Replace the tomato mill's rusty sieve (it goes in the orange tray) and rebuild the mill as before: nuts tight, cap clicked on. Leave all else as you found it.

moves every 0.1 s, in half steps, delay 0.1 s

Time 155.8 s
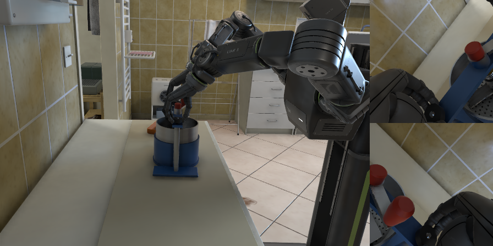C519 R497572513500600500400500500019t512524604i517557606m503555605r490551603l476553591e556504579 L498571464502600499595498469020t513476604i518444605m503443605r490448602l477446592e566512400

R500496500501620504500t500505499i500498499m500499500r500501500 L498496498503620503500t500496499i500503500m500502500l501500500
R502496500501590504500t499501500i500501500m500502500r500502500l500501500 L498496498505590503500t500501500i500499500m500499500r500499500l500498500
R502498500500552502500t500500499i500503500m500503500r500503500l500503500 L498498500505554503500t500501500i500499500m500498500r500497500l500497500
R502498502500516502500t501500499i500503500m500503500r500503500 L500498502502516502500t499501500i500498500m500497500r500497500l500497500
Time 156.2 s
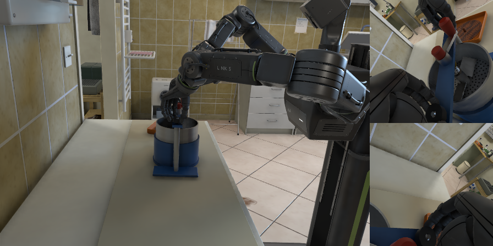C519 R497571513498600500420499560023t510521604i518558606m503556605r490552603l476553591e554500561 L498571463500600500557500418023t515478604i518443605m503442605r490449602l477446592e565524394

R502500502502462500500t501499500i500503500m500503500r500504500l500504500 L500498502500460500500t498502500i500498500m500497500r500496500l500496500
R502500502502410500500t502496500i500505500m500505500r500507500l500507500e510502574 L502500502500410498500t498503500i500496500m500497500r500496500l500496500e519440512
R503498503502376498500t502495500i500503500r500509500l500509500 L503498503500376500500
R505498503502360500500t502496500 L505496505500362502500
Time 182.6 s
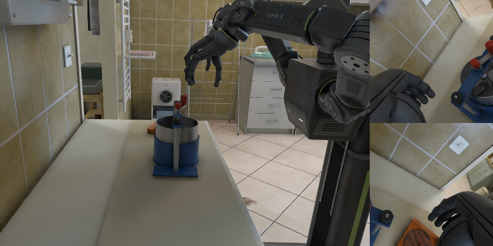C519 R514541523500600500404500529055t513506604i518573605m503573605r490574602l477575592e577487581 L515541454500600500596500471055t513494604i518427605m503427605r490426602l477425592e585508389

hold
hold
hold
hold
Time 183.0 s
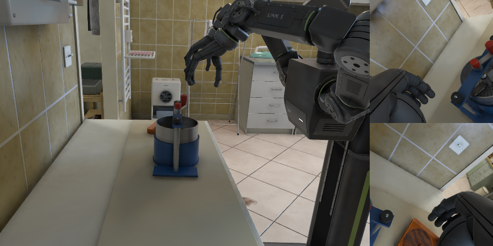C519 R514541523500600500404500529055t513506604i518573605m503573605r490574602l477575592e577487581 L515541454500600500596500471055t513494604i518427605m503427605r490426602l477425592e585508389

done
